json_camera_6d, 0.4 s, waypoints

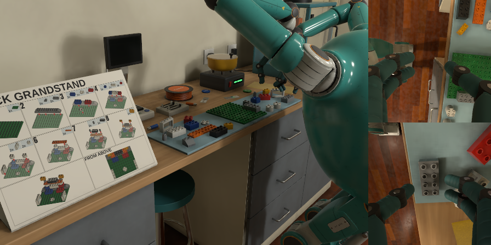R 470 -150 1536, 0 93 37, -71 -26 65, 41, tips 0 -30 145, 12 28 147, -12 29 147. L 298 -144 1186, -22 96 14, -74 -26 61, 41, tips 0 30 146, 12 -29 147, -12 -29 147. Base. Camera 494, 0 -93 -37
{"right": {"position": [0.470, -0.150, 1.536], "rotation": [-0.700, 0.267, -0.662, -0.714, -0.256, 0.651], "gripper": 0.041, "thumb": [0.000, -0.030, 0.145], "index": [0.012, 0.028, 0.147], "middle": [-0.012, 0.029, 0.147]}, "left": {"position": [0.298, -0.144, 1.186], "rotation": [-0.631, -0.027, -0.775, -0.744, -0.262, 0.615], "gripper": 0.041, "thumb": [0.000, 0.030, 0.146], "index": [0.012, -0.029, 0.147], "middle": [-0.012, -0.029, 0.147]}, "base": [0.000, 0.000, 0.000]}

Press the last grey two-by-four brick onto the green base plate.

{"right": {"position": [0.470, -0.123, 1.547], "rotation": [-0.700, 0.267, -0.662, -0.714, -0.257, 0.652], "gripper": 0.031, "thumb": [0.000, -0.025, 0.145], "index": [0.012, 0.024, 0.147], "middle": [-0.012, 0.024, 0.147]}, "left": {"position": [0.298, -0.144, 1.186], "rotation": [-0.631, -0.027, -0.775, -0.744, -0.261, 0.615], "gripper": 0.042, "thumb": [0.000, 0.030, 0.146], "index": [0.012, -0.029, 0.147], "middle": [-0.012, -0.029, 0.147]}, "base": [0.000, 0.000, 0.000]}
